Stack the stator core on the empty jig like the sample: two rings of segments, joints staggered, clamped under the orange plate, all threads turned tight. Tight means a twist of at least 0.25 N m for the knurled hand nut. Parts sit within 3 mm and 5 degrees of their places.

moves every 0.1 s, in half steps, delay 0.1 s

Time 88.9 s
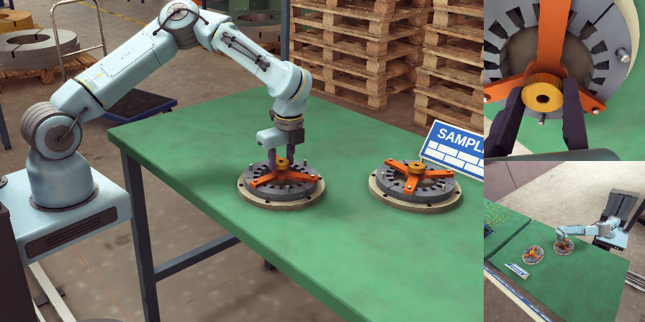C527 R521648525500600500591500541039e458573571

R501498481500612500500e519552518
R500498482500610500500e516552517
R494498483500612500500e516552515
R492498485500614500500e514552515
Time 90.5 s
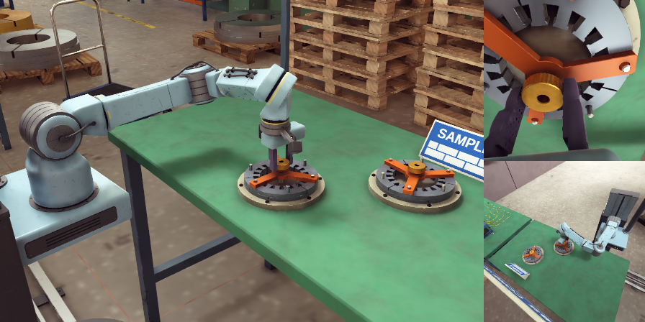C527 R512649520500600500420500440039e465616583

R503498503502500500510
R503498503502500500509
hold
hold
R502498501500496498500
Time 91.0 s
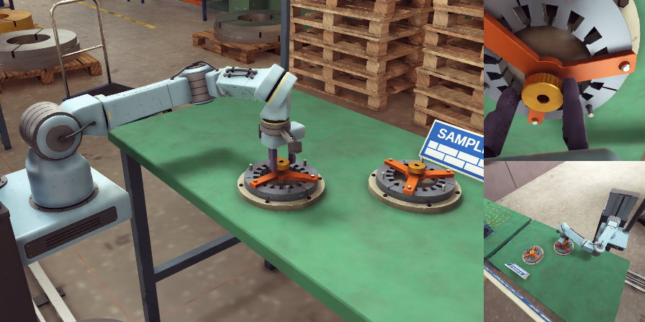C527 R512648520499600500420500440048e465616583

R500498498500488498500
R500500494502474500500
R506500490502438500500
R513500486500404500500
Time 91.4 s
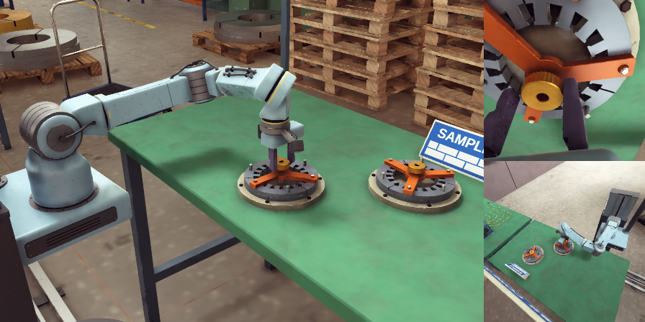C527 R512648519500600500426500433048e465614583

R518500489498390500500
R523500492500386500500
R522500499500388500500e500450482
R521500503500388498500
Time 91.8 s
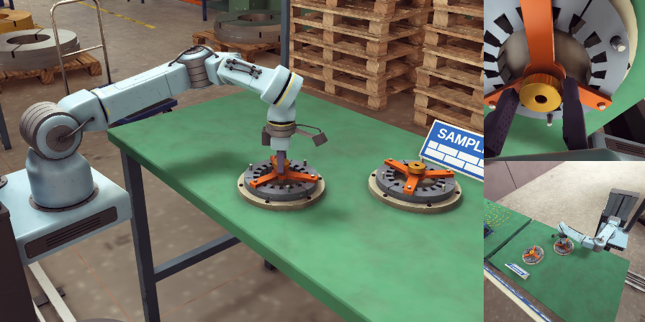C527 R516648517500600501494501400048e465602580

R521500509500388498500
R519498512500386500500
R516498517498384500500e490448484
R511500520500388500500e487454489
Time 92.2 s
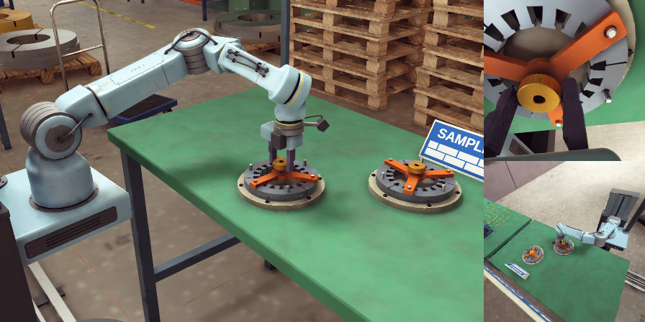C527 R521648519500600501572500430048e464590576

R506500523500386498500e484452487
R501500522500386498500e482448486
R498500523500388500500e482450484
R493500522498388500500
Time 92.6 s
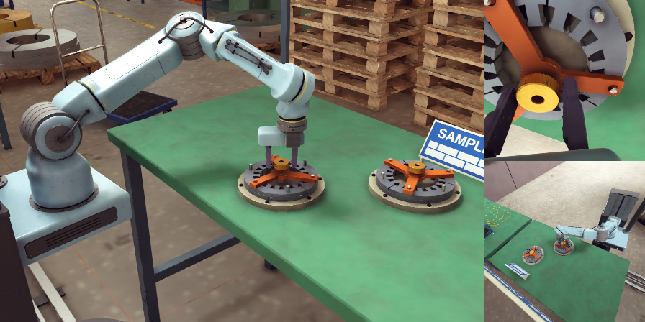C527 R522648524500600501600499508048e461579573

R488500519498388500500
R483498516500388500500
R480498511500388500500e479450472
R478500510500386498500e478452470
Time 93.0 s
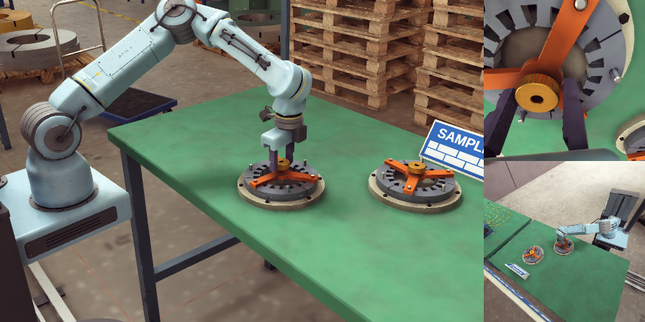C527 R520648528500600500560500580048e456568568

R477500506500386498500e479452464
R477500498500388500500e481454457
R478500493500386500500e484456451
R479500491500388500500e485462448
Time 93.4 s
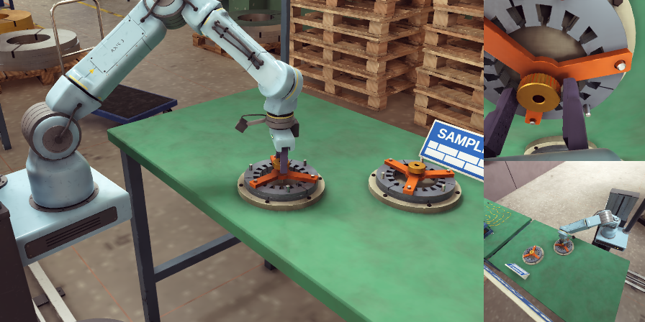C527 R515648529500600501478499598048e452557560

R482498486500386498500e486466446
R485498481500388498500e490470445
R493500479500388500500e496478443
R499500480500394500480e499486447
